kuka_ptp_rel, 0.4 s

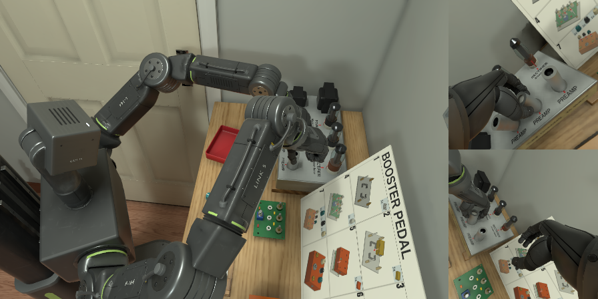R joints 144 26 -112 73 109 -81 42, 558 -135 241, 0 0 -100, 100 0 0, 30, tips 13 18 105, 20 60 105, 5 60 105, -9 34 56, -18 33 50. L joints 126 13 -116 63 120 -57 12, 634 15 110, 0 -1 -100, -85 53 0, 20, tips 12 -21 104, 20 -53 106, 5 -53 105, -8 -34 51, -18 -33 46. Torso joints 504. Base. Camera 274 -488 809, 18 60 -78, 94 -33 -4

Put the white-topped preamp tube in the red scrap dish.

R: PTP_REL {A1 0.14, A2 0.10, A3 0.02, A4 0.18, A5 0.01, A6 -0.04, A7 0.08}
R: GRIP(29.8)
L: PTP_REL {A1 2.11, A2 -2.79, A3 0.85, A4 -7.63, A5 4.00, A6 -5.45, A7 -4.16}
L: GRIP(4.1)
L: SET_thumb({thumb_x 0.4, thumb_y -3.5, thumb_z -1.3})
L: SET_index({index_x -0.6, index_y 2.0, index_z -0.7})
L: SET_middle({middle_x 0.2, middle_y 2.1, middle_z -0.8})
L: SET_ring({ring_x 0.2, ring_y -0.8, ring_z -2.3})
L: SET_little({little_x -0.4, little_y -1.1, little_z -2.0})
